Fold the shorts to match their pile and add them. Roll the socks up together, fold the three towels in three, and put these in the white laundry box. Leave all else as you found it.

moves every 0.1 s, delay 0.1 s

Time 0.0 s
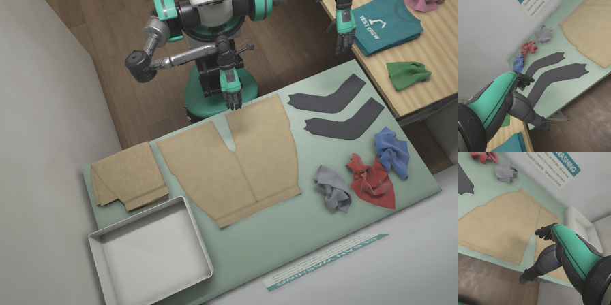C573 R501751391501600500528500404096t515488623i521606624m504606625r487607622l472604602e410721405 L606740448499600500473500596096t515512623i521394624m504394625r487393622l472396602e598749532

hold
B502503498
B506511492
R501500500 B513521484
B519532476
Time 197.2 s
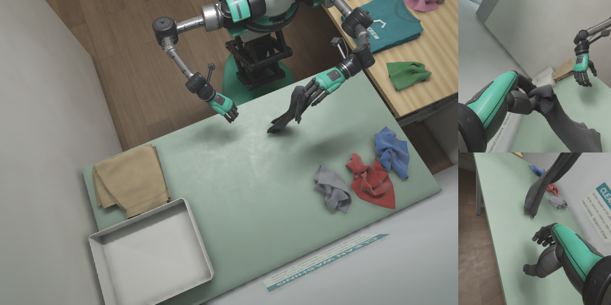C573 R490766378500600500593500463060t515509624i521584626m504584625r488585622l473587609e427734456 L563716369453583470570556544000t517452620i521437626m504440625r488446622l473444609e628730461

L500512516501500498500
L501513519501500498500
L501514521502500498500
L502514521
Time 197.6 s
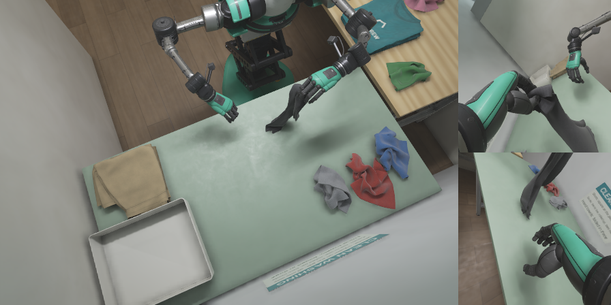C573 R490766378500600500593500463060t515509624i521584626m504584625r488585622l473587609e427734456 L563722375455584471571554545000t517452620i521437626m504440625r488446622l473444609e634735464

L502513520502501499500
L502508513501501499500
hold
L500500501
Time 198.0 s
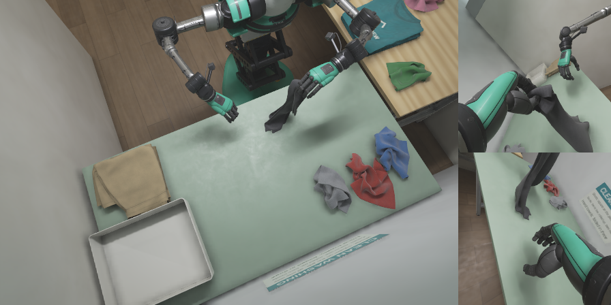C573 R490766378500600500593500463060t515509624i521584626m504584625r488585622l473587609e427734456 L564727382457586473572551546000t517452620i521437626m504440625r488446622l473444609e640739468

hold
hold
hold
L502505508501500499500
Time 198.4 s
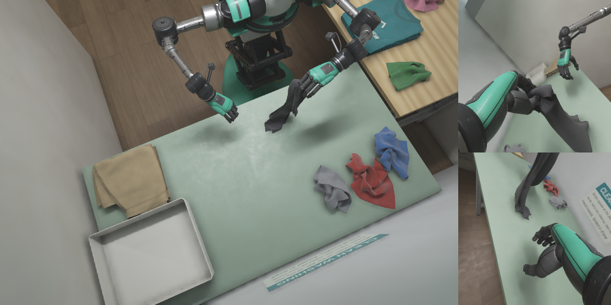C573 R490766378500600500593500463060t515509624i521584626m504584625r488585622l473587609e427734456 L564727382457586473573551546000t517452620i521437626m504440625r488446622l473444609e640739469

L505511514501500498500e513503511
L507515516501500498500
L508515514501500498500
L509516511501500498500
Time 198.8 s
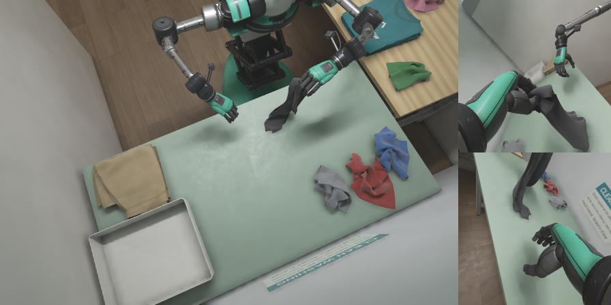C573 R490766378500600500593500463060t515509624i521584626m504584625r488585622l473587609e427734457 L566731387458587474574549547000t517452620i521437626m504440625r488446622l473444609e644740472

L511516508501499498500
L512517508502499498500
L513517509
L515518509501499498500
